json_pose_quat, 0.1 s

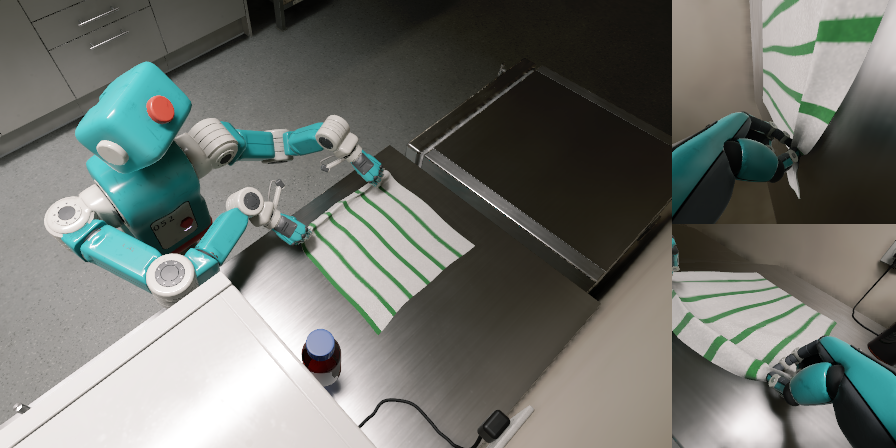R 271 212 925, -3 51 -86, 99 14 5, 0, tips 11 26 81, 11 36 81, 4 30 42, -7 28 37, -14 28 34. L 274 423 924, 13 50 -86, -99 16 -6, 0, tips 11 -27 80, 12 -37 81, 4 -30 41, -6 -28 37, -14 -28 34. Camera 735 -118 1798, -41 37 -83, 67 74 -1
{"right": {"position": [0.271, 0.212, 0.925], "rotation": [0.183, -0.629, -0.731, -0.191], "gripper": 0.000, "thumb": [0.011, 0.026, 0.081], "index": [0.011, 0.036, 0.081], "middle": [0.004, 0.030, 0.042], "ring": [-0.007, 0.028, 0.037], "little": [-0.014, 0.028, 0.034]}, "left": {"position": [0.274, 0.423, 0.924], "rotation": [0.220, -0.631, 0.729, 0.151], "gripper": 0.000, "thumb": [0.011, -0.027, 0.080], "index": [0.012, -0.037, 0.081], "middle": [0.004, -0.030, 0.041], "ring": [-0.006, -0.028, 0.037], "little": [-0.014, -0.028, 0.034]}}

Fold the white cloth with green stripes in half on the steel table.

{"right": {"position": [0.262, 0.210, 0.954], "rotation": [0.193, -0.620, -0.735, -0.194], "thumb": [0.010, 0.030, 0.080], "index": [0.011, 0.032, 0.080], "middle": [0.004, 0.030, 0.043], "ring": [-0.007, 0.028, 0.038], "little": [-0.014, 0.027, 0.034]}, "left": {"position": [0.264, 0.421, 0.953], "rotation": [0.232, -0.626, 0.729, 0.153], "thumb": [0.011, -0.029, 0.080], "index": [0.011, -0.033, 0.080], "middle": [0.004, -0.030, 0.042], "ring": [-0.007, -0.029, 0.037]}}
